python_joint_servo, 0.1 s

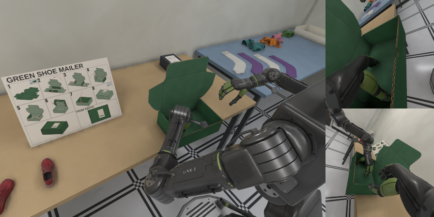R joints 6 59 -12 127 88 -50 -28, 382 -172 947, 18 33 -93, 46 81 37, 38, tips 37 32 124, 22 88 125, 4 81 128, -13 77 123, -28 75 109. L joints 29 29 -50 105 46 -63 -9, 424 38 796, 2 -1 -100, -50 86 -2, 96, tips 15 12 123, 21 -106 124, 4 -106 125, -12 -107 122, -28 -103 103. Torso joints 432. Base. Camera -11 579 1516, 57 -49 -66, -57 -81 12
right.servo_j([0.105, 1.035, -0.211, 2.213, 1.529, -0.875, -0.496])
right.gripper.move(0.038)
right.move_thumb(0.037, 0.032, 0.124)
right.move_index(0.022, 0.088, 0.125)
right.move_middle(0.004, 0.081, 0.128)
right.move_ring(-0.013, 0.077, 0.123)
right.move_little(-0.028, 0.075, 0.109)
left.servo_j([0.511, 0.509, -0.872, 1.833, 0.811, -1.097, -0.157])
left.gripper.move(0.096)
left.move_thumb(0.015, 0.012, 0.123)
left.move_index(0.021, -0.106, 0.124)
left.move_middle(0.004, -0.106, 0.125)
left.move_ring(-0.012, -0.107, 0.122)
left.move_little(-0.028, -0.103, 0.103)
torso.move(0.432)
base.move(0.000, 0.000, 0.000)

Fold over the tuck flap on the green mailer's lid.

right.servo_j([0.109, 1.034, -0.214, 2.212, 1.527, -0.877, -0.494])
right.gripper.move(0.039)
right.move_thumb(0.064, 0.093, 0.083)
right.move_index(0.026, 0.138, 0.103)
right.move_middle(0.004, 0.146, 0.108)
right.move_ring(-0.017, 0.136, 0.106)
right.move_little(-0.038, 0.110, 0.097)
left.servo_j([0.518, 0.502, -0.883, 1.814, 0.807, -1.126, -0.152])
left.gripper.move(0.088)
left.move_middle(0.004, -0.095, 0.127)
left.move_ring(-0.012, -0.106, 0.122)
left.move_little(-0.028, -0.105, 0.102)
